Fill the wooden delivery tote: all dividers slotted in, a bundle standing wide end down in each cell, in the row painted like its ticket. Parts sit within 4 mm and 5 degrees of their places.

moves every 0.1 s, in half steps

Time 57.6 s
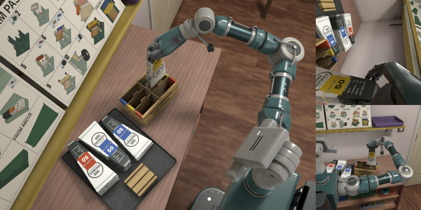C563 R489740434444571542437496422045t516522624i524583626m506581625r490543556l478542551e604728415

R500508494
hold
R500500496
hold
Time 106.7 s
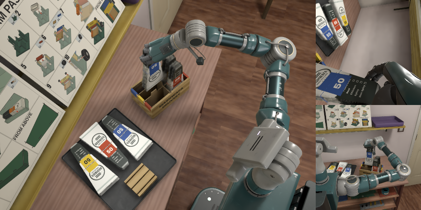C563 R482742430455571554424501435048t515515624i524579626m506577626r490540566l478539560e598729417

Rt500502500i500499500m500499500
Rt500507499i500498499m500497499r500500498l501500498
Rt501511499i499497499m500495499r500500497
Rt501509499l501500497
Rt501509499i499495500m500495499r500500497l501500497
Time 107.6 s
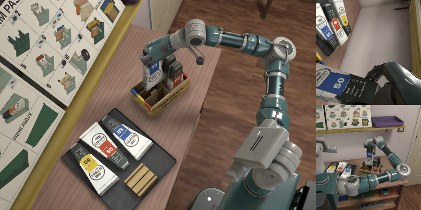C563 R482741431455571554424501435046t516516624i524578626m506577625r490540560l479539555e598729417

R492486526t500513498r500501497l500500498
R501486542498502504500e500492498
R512488553496502506500
R530490564496502506500r499501498l500501499
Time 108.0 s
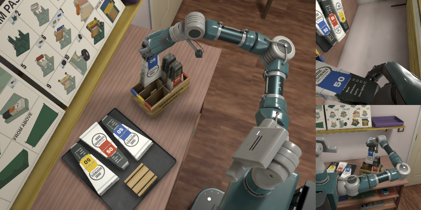C563 R482739439453571553423497436046t517516624i524578625m506576625r491541558l479539553e597728417

R541498569496502506500
R550502564
R551502550498500504500t497513498r500501499l500501499
R542500531
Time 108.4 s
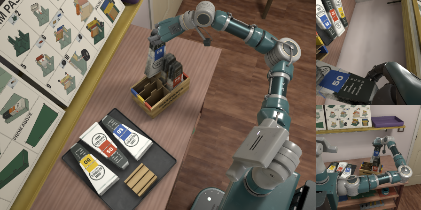C563 R491740452451571551423493436044t516517624i524577625m506576625r490542556l479540552e603729415

R529500518
R514498507
Rt501514498i499494500m499491498r500501500l500501500
hold
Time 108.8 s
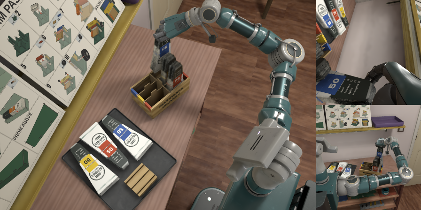C563 R495740455451571551423492436043t515518624i524576625m506575625r490542556l478541551e605730415

hold
hold
hold
R502496494
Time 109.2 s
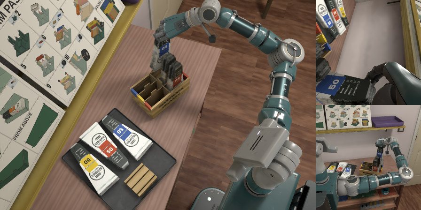C563 R495740455451571551423493436042t515518624i524576626m506574625r490543556l478542551e605730415

hold
R502496494500500502500
hold
hold
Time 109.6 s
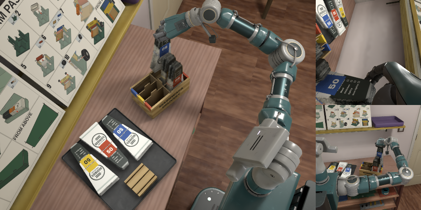C563 R495740455450570551423492436042t515518624i524576626m506574625r490543556l478542551e605730415

hold
hold
R500496496498500500500
R500492496496498500500
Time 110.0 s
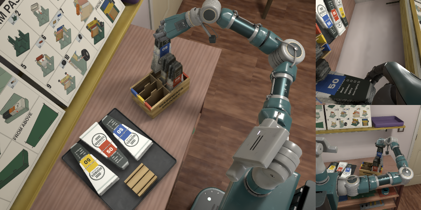C563 R495740455450571550423492436042t515518624i524576626m506574625r490543556l478542551e605730415

R500490498496496500500
R502490496496496500500
R504490496496496502500
R504494494496494502500
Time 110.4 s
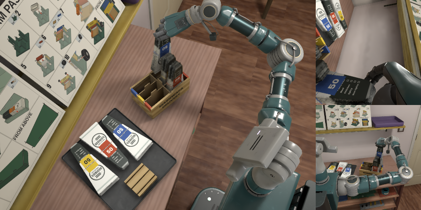C563 R495739455449572547425489435042t515518624i524576626m506574625r490543556l478542551e604730415

R504498494496494500500
R504504494496496500500
R507508492496496500500
R509512491
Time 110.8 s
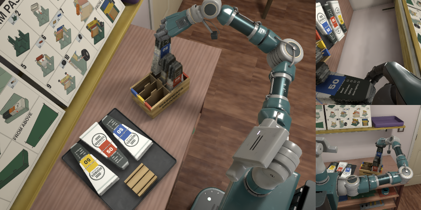C563 R496740454447574543428487432042t515518624i524576626m506574625r490543556l478542551e604730415

R509514491498498500500
R507514490
R505514492
R500512494502500498500
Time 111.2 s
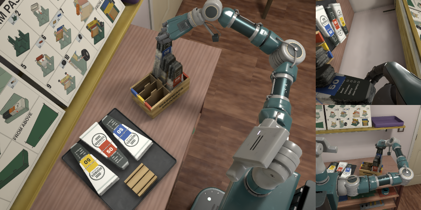C563 R497743453447574542428487432042t515518624i524576626m506574625r490543556l478542551e606730414

R498510494504500494500
R493508489506500494500
R487506485506500494500
R485508483506500494500
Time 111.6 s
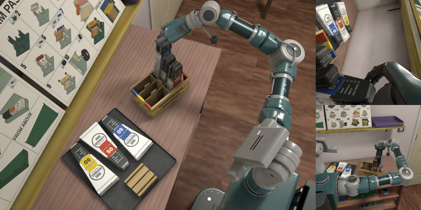C563 R495746452450574544428492431042t515518624i524576626m506574625r490543556l478542551e605730415

R487508483506500494500
R491508487504500494500
R493504489
hold
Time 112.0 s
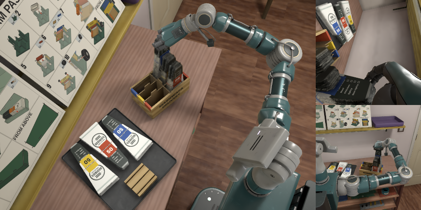C563 R493748450453575546427497431042t515518624i524576626m506574625r490543556l478542551e603730415

hold
hold
hold
hold
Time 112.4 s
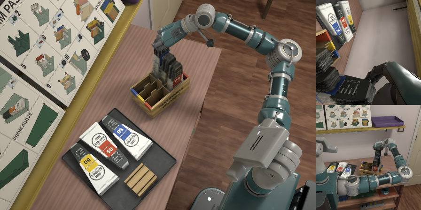C563 R493748450453575546427497431042t515518624i524576626m506574625r490543556l478542551e603731415

R500508496
R500522496
R502542496502498498500
R502556496502496498500
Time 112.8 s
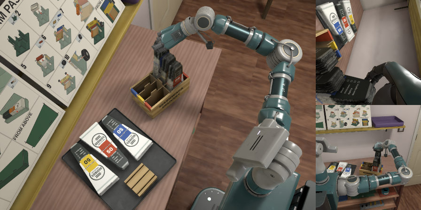C563 R493753450453575546428497431042t515518624i524576626m506574625r490543556l478542551e604731415

R500564496500494500500
R500562498
R502550498500498500500
R502536496
